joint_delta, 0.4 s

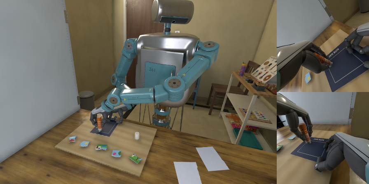R joints 7 31 -63 114 -46 -89 157, 376 -171 771, 72 25 -65, 32 -95 0, 23, tips 17 21 107, 17 74 107, 6 44 74. L joints 66 -10 -84 56 64 -44 -10, 466 -186 811, 1 -1 -100, -29 96 -2, 16, tips 14 -30 124, 23 -60 125, 6 -62 125. Torso joints 309. Base. Camera 925 339 1299, -79 -48 -39, -53 85 3

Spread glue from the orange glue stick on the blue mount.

R500499500496502502501501t500499500i500500500m500500500 L497512498516495499506485t502477492i498512495m500510496 B500500500
